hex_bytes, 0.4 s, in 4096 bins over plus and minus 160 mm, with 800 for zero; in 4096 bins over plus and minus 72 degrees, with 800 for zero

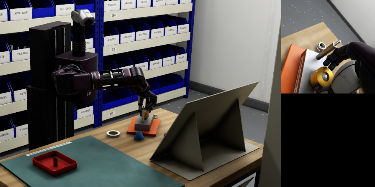R 45 683 1837, 1 100 0, 55 -1 84, 40, tips 13 13 105, 20 66 105, 6 65 105, -8 34 56, -18 33 49. Base. Camera 759, 1 31 95, 100 -4 0

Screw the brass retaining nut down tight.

7FD7FB8008047F981E9F88027FC8018007A98008007A8800800800800800800800800800800
